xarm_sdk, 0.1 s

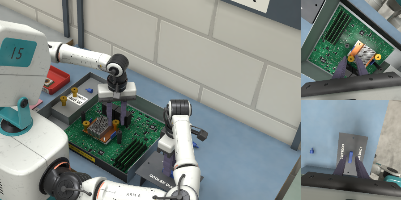R 378 -356 81, 0 0 -100, -100 -3 0, 35. L 456 -67 55, 0 0 -100, -72 70 0, 34. Base. Camera -529 -819 1265, 64 40 -66, 58 -81 7
right.set_servo_cartesian([377.8, -356.4, 80.9, 180.0, -0.2, -88.4])
right.set_gripper_position(229)
left.set_servo_cartesian([456.1, -67.1, 54.7, 180.0, 0.1, -134.3])
left.set_gripper_position(227)
base.move(0.0, 0.0, 0.0)

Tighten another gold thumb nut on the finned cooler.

right.set_servo_cartesian([377.8, -356.5, 80.7, 180.0, -0.2, -88.4])
left.set_servo_cartesian([455.5, -67.5, 54.8, 179.9, 0.1, -108.6])
base.move(0.2, -0.1, 0.0)
